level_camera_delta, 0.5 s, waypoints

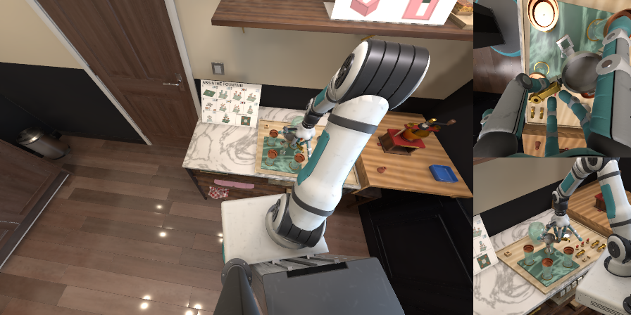R 341 718 511, 1 100 -1, 82 0 58, 25, tips 0 -21 146, 110 -35 132, 12 16 146, -12 16 146, -111 -36 131. Base. Camera 1792, 0 86 50, 100 0 0

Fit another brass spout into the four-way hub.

R533463487500494500501t500499500i503499497m500500500r499500500l498500498 B500500500
